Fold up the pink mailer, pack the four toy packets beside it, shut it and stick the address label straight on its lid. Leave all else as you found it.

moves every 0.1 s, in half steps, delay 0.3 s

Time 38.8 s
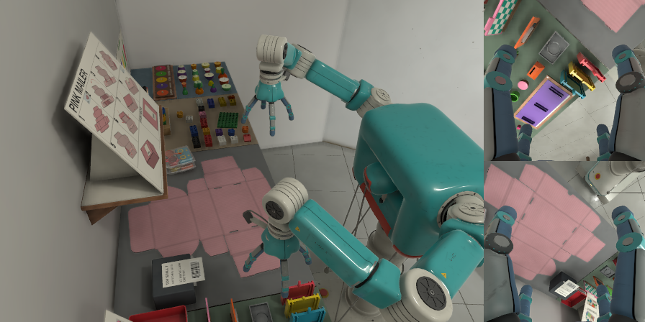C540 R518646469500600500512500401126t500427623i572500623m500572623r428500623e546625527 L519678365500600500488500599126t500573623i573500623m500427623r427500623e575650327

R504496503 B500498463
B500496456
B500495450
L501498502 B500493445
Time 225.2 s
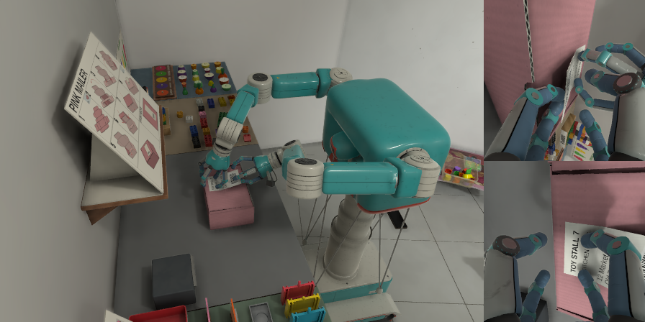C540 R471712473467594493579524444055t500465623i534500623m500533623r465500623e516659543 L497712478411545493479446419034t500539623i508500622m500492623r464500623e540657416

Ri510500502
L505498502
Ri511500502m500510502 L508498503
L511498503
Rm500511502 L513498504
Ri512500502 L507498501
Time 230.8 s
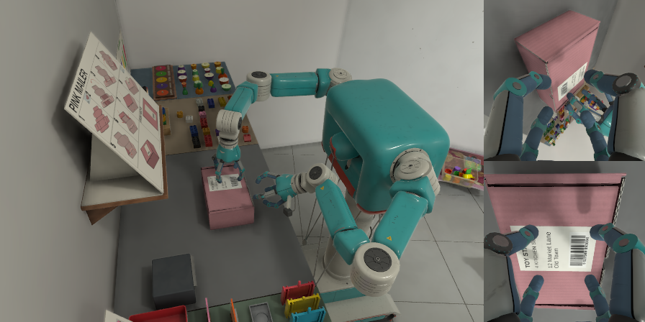C540 R487707480496600500583503444086t500451624i549500624m500550624r449500624e515657548 L517701446426559533442470425057t500538623i532500623m500467623r462500623e574674358

R502476587498500510500 L513484477e527636517
R503480580498500510500 L509486475498500501500e520660544
R502484569499500507500m500499500 L506488477e513648563
R502484560498500505500 L506486481e503636589
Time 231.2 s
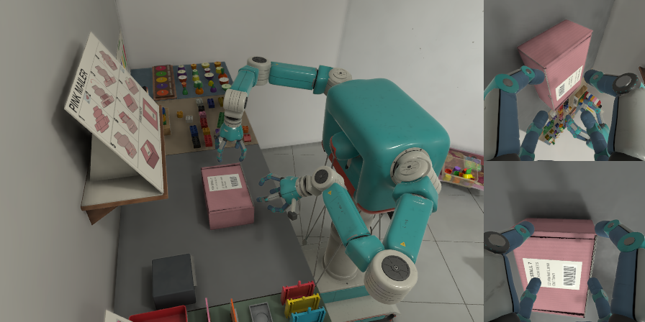C540 R488701500488599498582509444091t500448623i552500623m500553623r447500623e516653570 L519697440426559533442470425063t500538623i538500623m500462623r461500623e581678354

R502484555498500505500 L506486481e494634623
R502490542500500504500 L506494486500498500500e494600609
R502494517 L503500494e496542554
Le498508513
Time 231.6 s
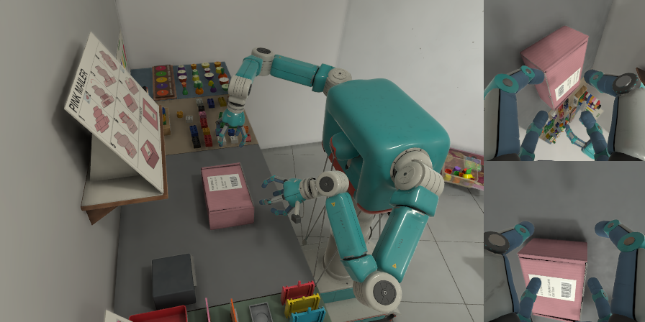C540 R488697516482598497582513444091t500448623i552500623m500552623r447500623e521651586 L521695435427559533441469425063t500538623i539500623m500462623r461500623e584710368

hold
hold
R501498502
hold
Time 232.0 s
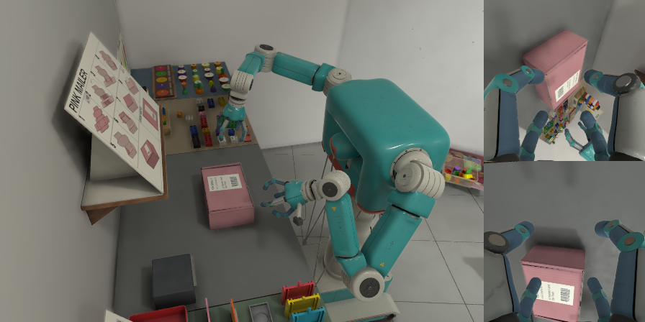C540 R488696521480598496581515444091t500448623i552500623m500552623r447500623e523650591 L521695432427559533442470425063t500538623i539500623m500462623r461500623e583723382

R498498501
hold
hold
R503498501
hold
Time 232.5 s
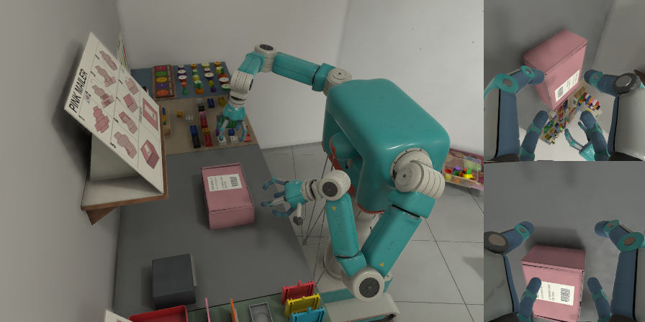C540 R488696521480598497581515444091t500448623i552500623m500552623r447500623e523650591 L521695433426559533442469425063t500538623i539500623m500462623r461500623e583723382

hold
hold
hold
hold
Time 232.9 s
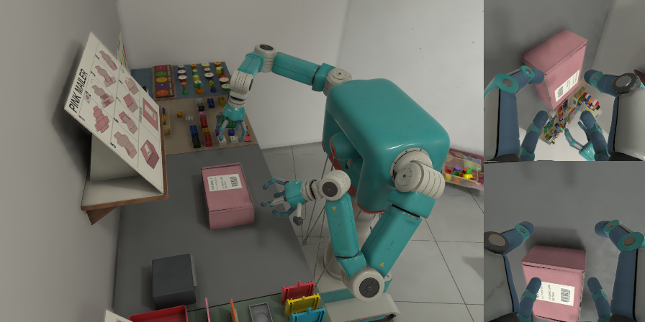C540 R488696521480598497581515444091t500448623i552500623m500552623r447500623e523651591 L521695433426559533442469425063t500538623i539500623m500462623r461500623e583723382

hold
hold
hold
hold
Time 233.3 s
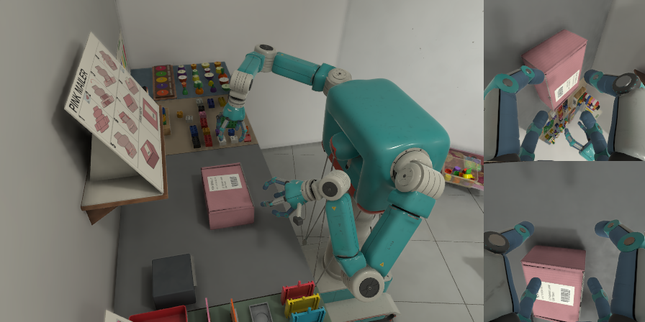C540 R488696521480598497581515444091t500448623i552500623m500552623r447500623e523651591 L521695433426559533442469425063t500538623i539500623m500462623r461500623e583723382

done
